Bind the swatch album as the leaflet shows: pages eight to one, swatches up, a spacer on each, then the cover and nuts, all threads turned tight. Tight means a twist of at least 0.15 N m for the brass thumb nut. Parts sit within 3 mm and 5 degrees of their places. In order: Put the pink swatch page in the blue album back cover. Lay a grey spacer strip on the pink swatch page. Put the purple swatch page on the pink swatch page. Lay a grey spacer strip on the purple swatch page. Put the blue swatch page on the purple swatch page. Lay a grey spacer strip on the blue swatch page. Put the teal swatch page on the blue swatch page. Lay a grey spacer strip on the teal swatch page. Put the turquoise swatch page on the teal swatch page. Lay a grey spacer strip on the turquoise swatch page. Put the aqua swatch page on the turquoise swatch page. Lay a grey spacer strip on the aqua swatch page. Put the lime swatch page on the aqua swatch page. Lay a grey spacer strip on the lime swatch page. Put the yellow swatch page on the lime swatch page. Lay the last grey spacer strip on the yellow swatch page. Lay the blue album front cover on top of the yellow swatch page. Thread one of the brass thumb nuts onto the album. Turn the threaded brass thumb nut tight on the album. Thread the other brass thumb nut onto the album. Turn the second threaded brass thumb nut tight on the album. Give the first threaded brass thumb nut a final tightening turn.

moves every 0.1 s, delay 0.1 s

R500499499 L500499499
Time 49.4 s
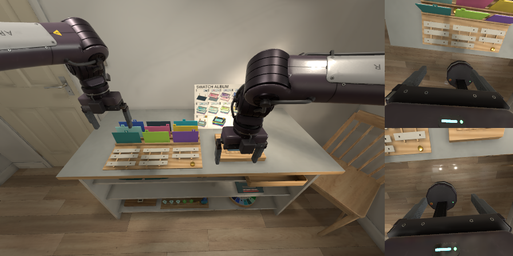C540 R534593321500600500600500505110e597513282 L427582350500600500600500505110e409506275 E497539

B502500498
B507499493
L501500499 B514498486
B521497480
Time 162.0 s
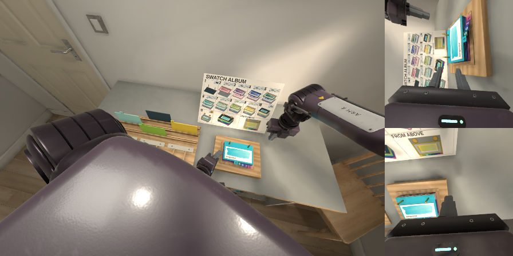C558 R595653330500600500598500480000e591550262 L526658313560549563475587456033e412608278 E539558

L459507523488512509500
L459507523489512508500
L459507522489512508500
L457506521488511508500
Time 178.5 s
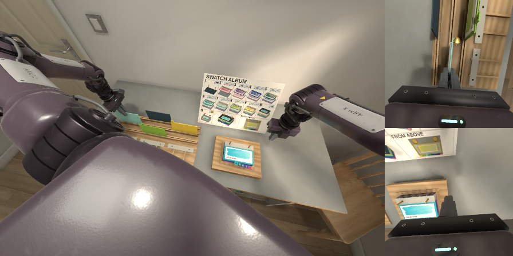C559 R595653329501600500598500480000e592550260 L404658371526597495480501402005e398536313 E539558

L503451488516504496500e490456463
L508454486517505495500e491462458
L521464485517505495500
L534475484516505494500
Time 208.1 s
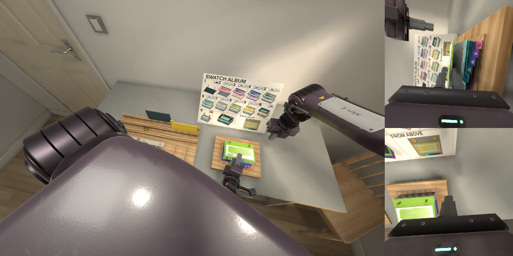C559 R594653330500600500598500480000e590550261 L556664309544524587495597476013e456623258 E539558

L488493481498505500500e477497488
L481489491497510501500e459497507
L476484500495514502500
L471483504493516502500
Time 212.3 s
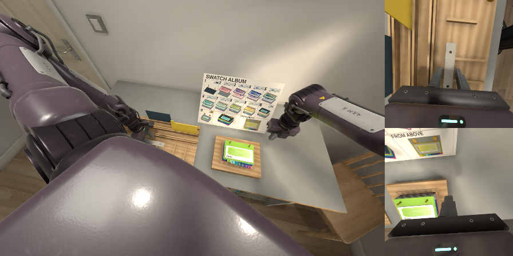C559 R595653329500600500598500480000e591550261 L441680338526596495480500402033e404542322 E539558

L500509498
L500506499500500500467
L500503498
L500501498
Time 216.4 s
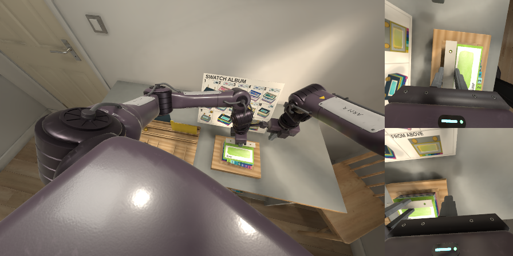C559 R594653329500600500598500480000e590550261 L561663328526597494481499402026e469590332 E539558

L500503499
L499503499
L499503499
hold
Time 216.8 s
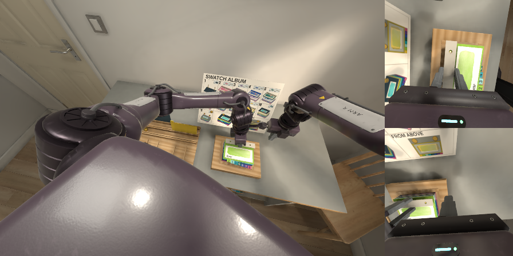C559 R594653329500600500598500480000e591550261 L561665328525597494480499402026e469591332 E539558

L500500499
hold
hold
hold
hold
L499499499
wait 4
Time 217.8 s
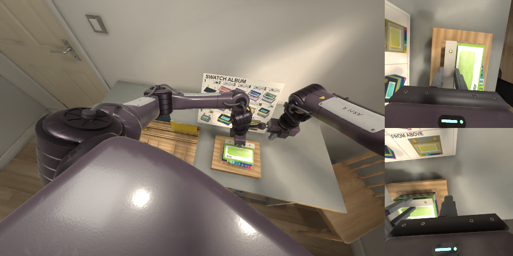C559 R594653329500600500598500480000e590550261 L560666328526597494480499402026e469591332 E539558

L500500499
L500503499
L499506499500500500510
L499505499500500500508
hold
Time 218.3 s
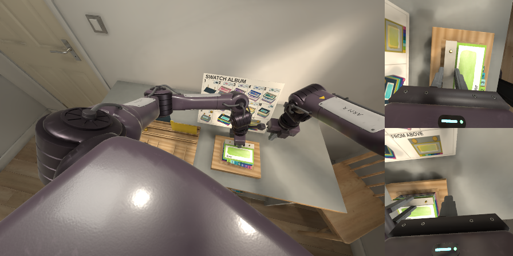C559 R594653329500600500598500480000e590550261 L560667329525597494480499402026e469591332 E539558

hold
hold
hold
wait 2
L499488498
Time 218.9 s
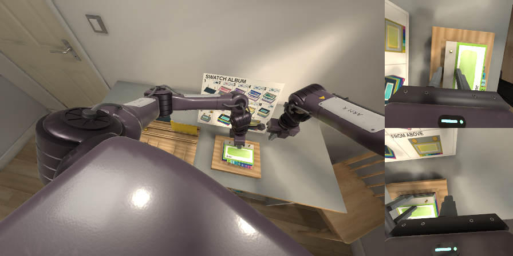C559 R594653329500600500598500480000e590550261 L561668329526597494480499402034e469591331 E539558

L496476499
L483474503500499500497
L467480506e471487511
L456486508500500500500e461483512
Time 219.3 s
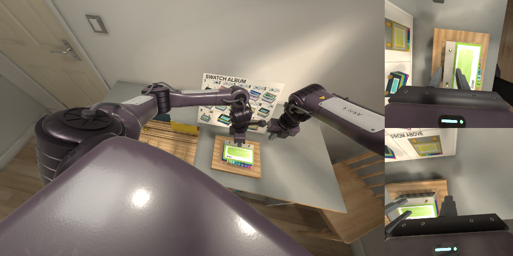C559 R594653329500600500598500480000e590550261 L557660329525597494481499402034e465589333 E539558

L451490509e456485508
L450492508
L451492508
L452492509
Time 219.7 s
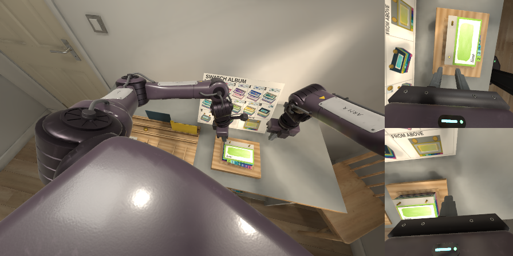C559 R594653329500600500598500480000e591549261 L534655333526596494481500402031e440581336 E539558

L452492508
L451492508
L451493509
L451493509499501500500
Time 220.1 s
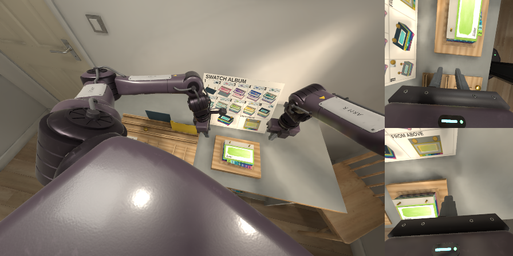C559 R594653329500600500598500480000e591550261 L513652338526597494481499402031e420571332 E539558

L452494508
L454494508
L459495507
L468496505
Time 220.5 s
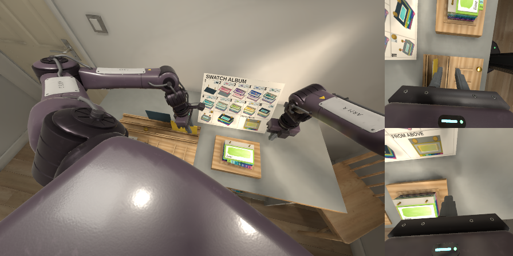C559 R595653329500600500598500480000e591550261 L495649341526596493480499402031e409561326 E539558

L477497503
L488498501
hold
hold
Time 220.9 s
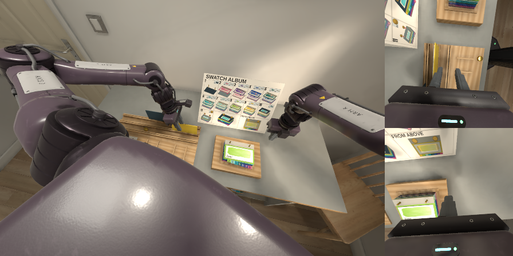C559 R595653329500600500598500480000e591550261 L484648344526596493480499402031e403553321 E539558

hold
hold
hold
L502503508
L505507519
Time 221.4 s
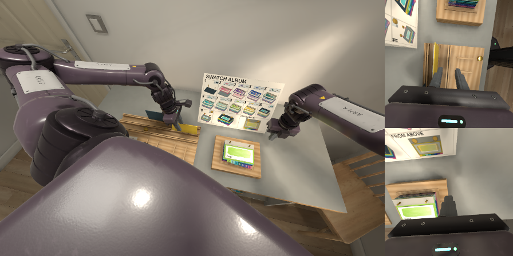C559 R595653329501600500598500480000e591550261 L484649345526596493480498402031e404554322 E539558

L507511525500500501500
L507515524
L504519515
L501523505501499500500
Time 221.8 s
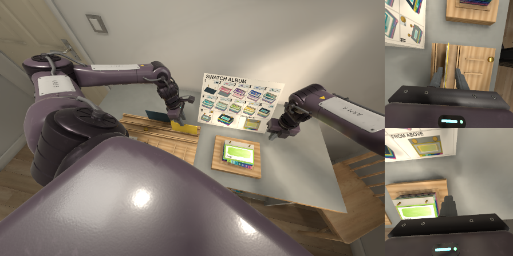C559 R595653329500600500598500480000e591550261 L487656355525597493480498402031e409562325 E539558

L500523499
L500520498501500500469
L500512499
L499505499
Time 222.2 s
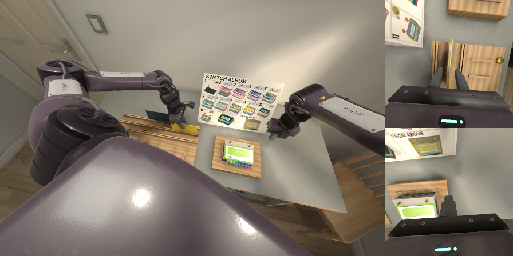C559 R595653329501600500598500480000e591550261 L487665355525597493480498402031e411566326 E539558

L500500499
hold
hold
hold
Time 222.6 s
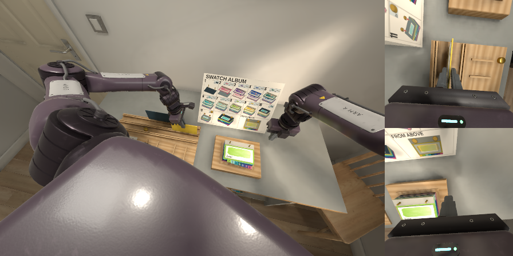C559 R595653329500600500598500480000e591550261 L487665355525597494480499402006e411566326 E539558

hold
hold
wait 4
L500487497
L500474497501500500500
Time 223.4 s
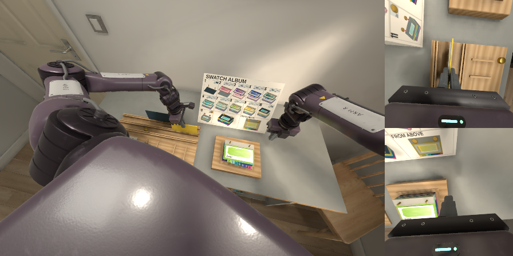C559 R595653329500600500598500480000e591550261 L487663355525597494480499402005e410565326 E539558

L500463495505501499500
L501457492510503497500
L502455490513505496500
L503458490515505495500
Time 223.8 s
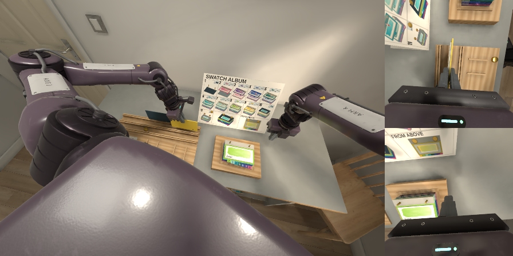C559 R595653329500600500598500480000e591550261 L487646353528596506477513404005e403553321 E539558

L508467491516506494500
L514477492516507493500
L520487494515507493500
L523493495514508493500
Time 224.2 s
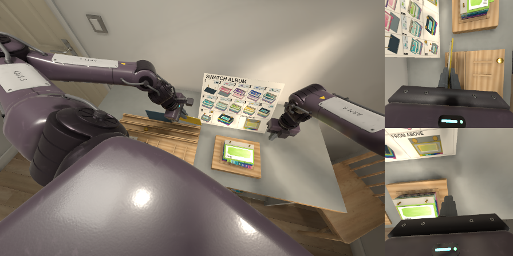C559 R595653329500600500598500480000e591550261 L492635350537590523471535411005e399544317 E539558

L525498496514509492500
L526502496514509491500
L527504496514509491500
L527504496514509491500
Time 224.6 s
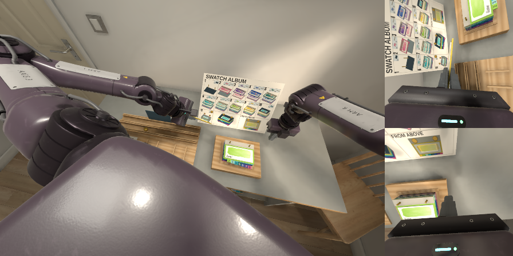C559 R595653329501600500598500480000e591550261 L504636349553577536465558427005e399546317 E539558

L528505495514508492500
L530505494514508492500
L532506492515507491500
L533507489516506491500
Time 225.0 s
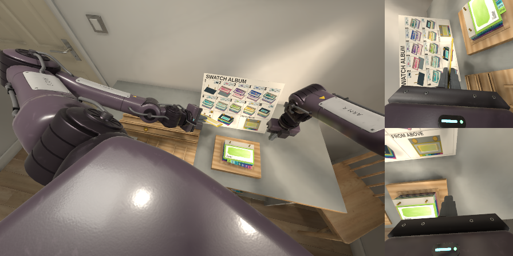C559 R595653329501600500598500480000e591550261 L518638347566561544465576446005e403559321 E539558

L537508483516503492500
L540509478516500492500e532565501
L539511473514495493500
L537512468512491494500
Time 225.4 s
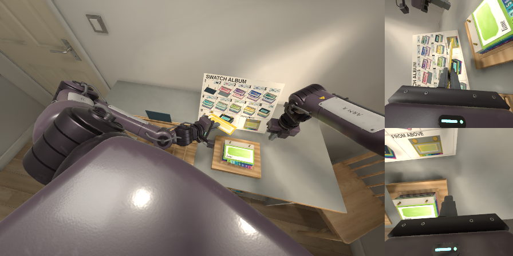C559 R595653329501600500598500480000e591550261 L534643339572542556475590465005e416586321 E539558

L533512464509486496500
L531511462507484496500
L530511461507483497500e560561436
L529511462507482497500e556549420
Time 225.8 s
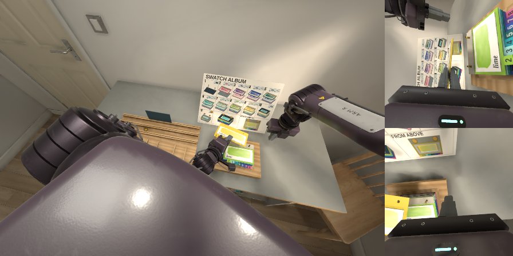C559 R595653329501600500598500480000e591550261 L546648326562532572485594471005e434609309 E539558

L527512463505483497500e551533415
L523512467504486497500e545516422
L514516479503491499500e529505445
L505518492e512500471
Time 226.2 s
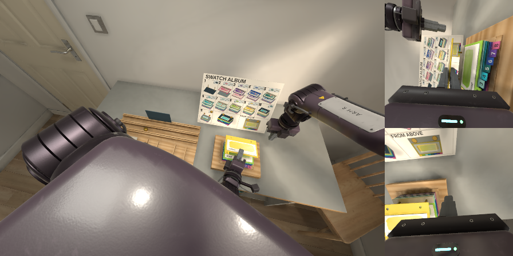C558 R594653330500600500598500480000e590550262 L556653312544524587495597476005e455624275 E539558

L500512499e503500489
hold
L499500499
hold
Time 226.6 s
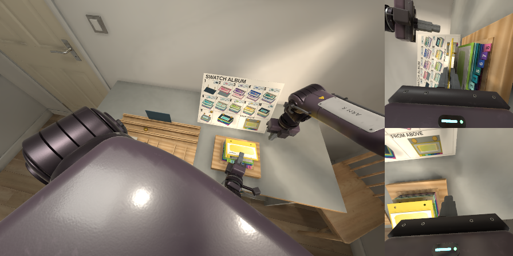C558 R594653330500600500598500480000e590550262 L557658311543524587495597476005e458624266 E539558

hold
L499501500
L499502502e500500496
hold
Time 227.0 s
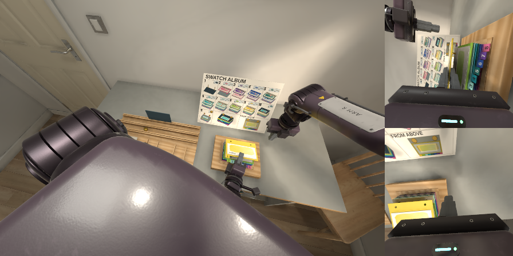C558 R594653330500600500598500480000e590550262 L557658312543524587495597476005e458624266 E539558

L499500500
L499501499
L499503499e501499494
L499503499e500499491
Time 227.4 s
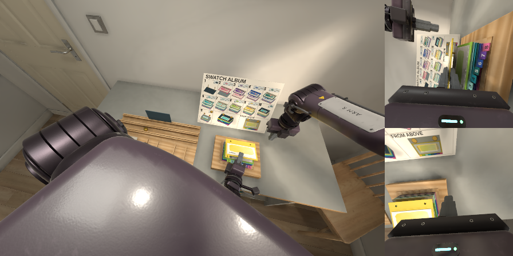C558 R594653330500600500598500480000e590550262 L557659312543524587495597476005e458624264 E539558

L499504499e501499493
Le501500496
hold
hold
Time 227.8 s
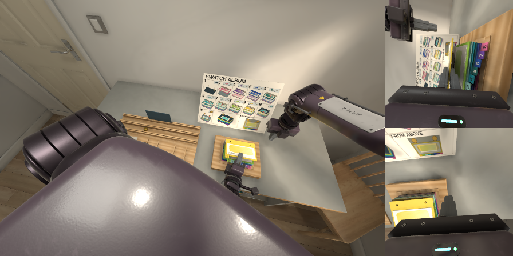C558 R594653330500600500598500480000e590550262 L557660312543523587495597476005e458624262 E539558

hold
hold
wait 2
L499500498e501499494
L499503498e501499491
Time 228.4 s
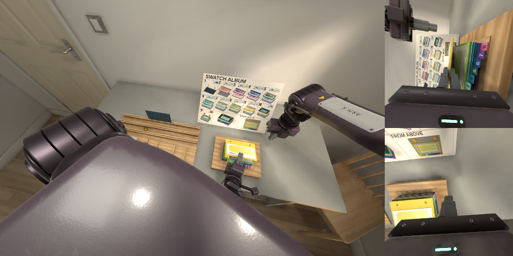C558 R594653330500600500598500480000e590550262 L557660312543523587495597476005e457624261 E539558

L499505498500500500510e502499492
L499504498499500500508
hold
hold
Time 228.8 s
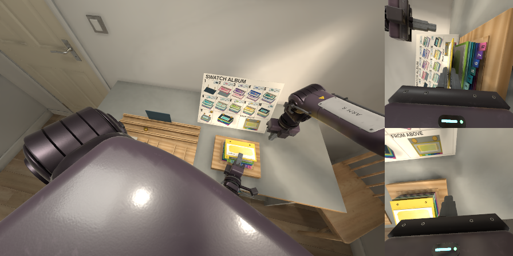C558 R594653330500600500598500480000e590550262 L557662312543523587495597477013e457623259 E539558

hold
hold
hold
hold
hold
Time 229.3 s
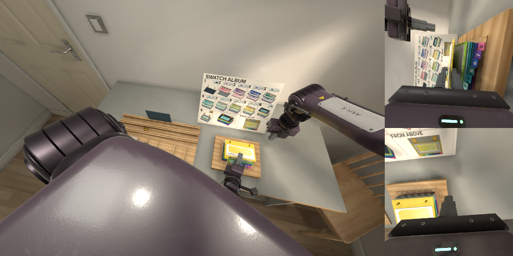C558 R594653330500600500598500480000e590550262 L557662312543524587495597476013e457623259 E539558

hold
L499500501
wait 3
L497499490e501498489
L494499480500500500520e497496480
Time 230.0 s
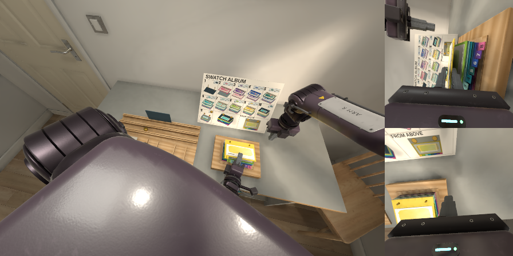C558 R594653330500600500598500480000e590550262 L557662312543524587495597476013e457623257 E539558

L490496477499501500500e490497483
L484492482498502500500e480497490
L473485493496505501500e460496502
L463479503493509502500
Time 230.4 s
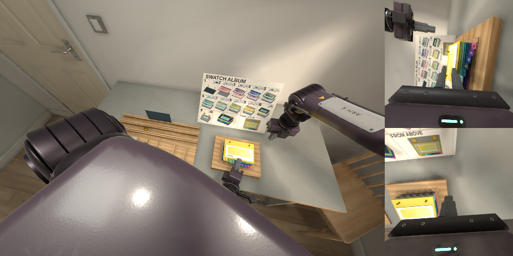C558 R594653330500600500598500480000e590550262 L551660304545526585494596473023e446621253 E539558

L456481510490511504500
L454488515489512505500
L456497520488512506500
L458505523488512507500
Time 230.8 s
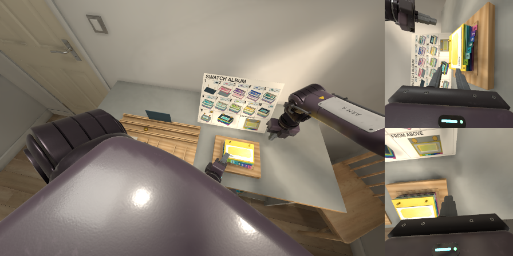C558 R595653330500600500598500480000e591550262 L533653309556542571482590461033e418613268 E539558

L460509524489512508500
L461510523489512508500
L460510523489512508500
L459510522489512508500
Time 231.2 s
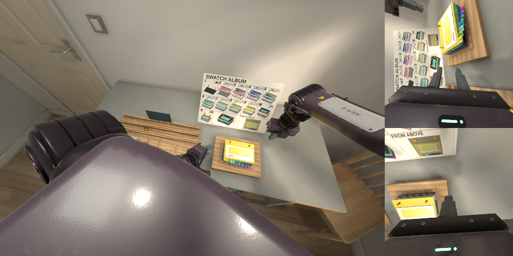C558 R595653330500600500598500480000e591550262 L517657318561558554466581451033e402596287 E539558

L458510522488511508500
L455510522487511508500
L452509522487508508500
L450508520488504508500
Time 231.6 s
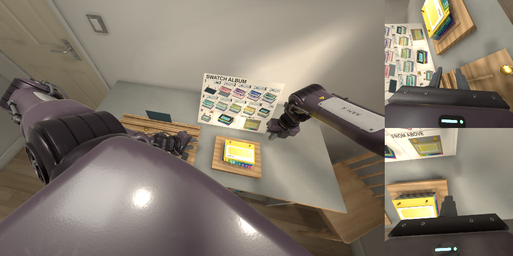C559 R595653329501600500598499480000e591550261 L499662328561573531449566446033e398562314 E539558

L447507517489500507500
L446506514489497506500
L445505512489493506500
L444503510490490506500
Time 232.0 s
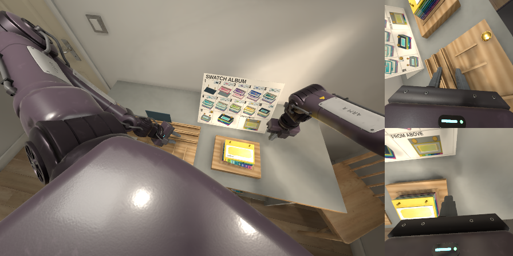C559 R595653329500600500598500480000e591550261 L476665335553583516442550436033e408538325 E539558

L444503508490489506500
L444503508490488506500
L444503508490488506500
L444503508491488506500
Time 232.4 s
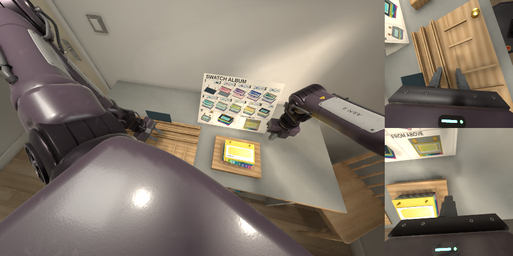C559 R595653329500600500598500480000e591550261 L451667340544589510450533420033e412529327 E539558

L445503507491488506500
L445503507490488506500
L444503507490488506500
L444503507490489506500
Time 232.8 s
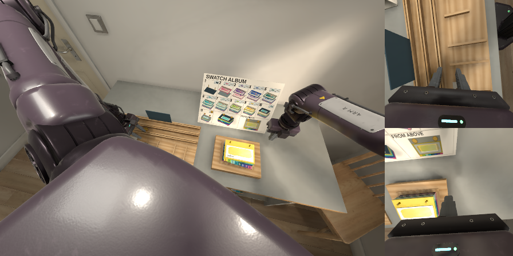C559 R595653329500600500598500480000e591550261 L424669344533594503466515407033e412529326 E539558

L448506507491490506500
L453510506493491505500
L467514504496494503500
L481517501
